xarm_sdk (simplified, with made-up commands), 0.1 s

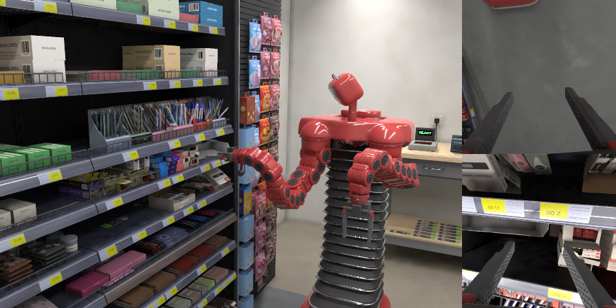R 468 -561 215, -19 -98 -11, 98 -19 0, 75. L 655 169 10, 0 0 -100, 0 100 0, 80. Camera 2225 481 633, -86 -47 -20, -48 88 0
right.set_servo_cartesian([468.0, -560.9, 215.1, 179.4, 83.4, 78.4])
right.set_gripper_position(798)
left.set_servo_cartesian([654.6, 169.2, 10.1, -180.0, -0.1, -180.0])
left.set_gripper_position(850)

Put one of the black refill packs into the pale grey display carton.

right.set_servo_cartesian([476.2, -555.5, 215.2, 177.9, 84.1, 76.9])
left.set_servo_cartesian([654.3, 168.9, 10.1, -179.9, -0.1, -180.0])
